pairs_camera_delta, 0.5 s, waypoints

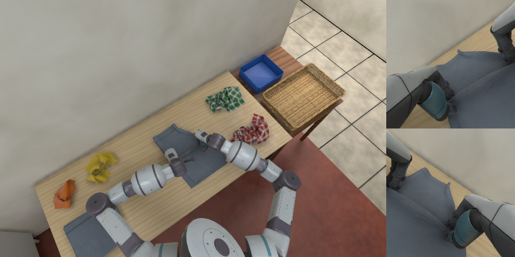R 53 93 1592, 2 42 91, -57 -74 35, 2, tips 22 39 153, 30 61 155, 6 63 154. L -122 202 1547, 2 41 91, 57 75 -35, 3, tips 21 -40 153, 31 -62 155, 5 -64 153. Base. Camera 1500, -4 -43 -90

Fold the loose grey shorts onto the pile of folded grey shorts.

R: position x=+0 y=-4 z=-6 rotation rx=-0.1 ry=+0.4 rz=-0.2 grip=-2 thumb thumb_x=+4 thumb_y=+38 thumb_z=-16 index index_x=-2 index_y=-25 index_z=-12 middle middle_x=+1 middle_y=-12 middle_z=-6 | L: position x=-1 y=-4 z=-6 rotation rx=-0.4 ry=+0.2 rz=-0.1 grip=-3 thumb thumb_x=+4 thumb_y=-38 thumb_z=-15 index index_x=-3 index_y=+25 index_z=-12 middle middle_x=+1 middle_y=+11 middle_z=-5 | base forward=+0 left=+0 turn_left=+0.0
